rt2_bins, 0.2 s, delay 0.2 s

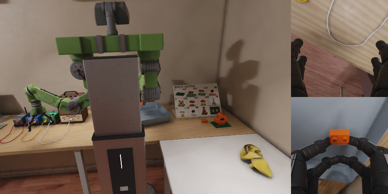R 489 -183 127, 2 0 -100, 83 55 2, 24, tips 18 -19 146, 18 21 146, -18 5 140, -18 -4 140. L 155 568 135, 0 0 -100, 51 -86 0, 126, tips 18 74 147, 18 -74 147, -18 -74 147, -18 74 147. Base. Camera -912 -102 673, 94 -6 -33, -8 -100 -4

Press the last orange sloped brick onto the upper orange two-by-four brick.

0 106 87 130 131 129 109 235 128 128 128 128 128 128 128 128 128 128 128 128 128 128 128 128 128 128 0 128 128 128 128 128 128 128 128 128 128 128 128 128 128 128
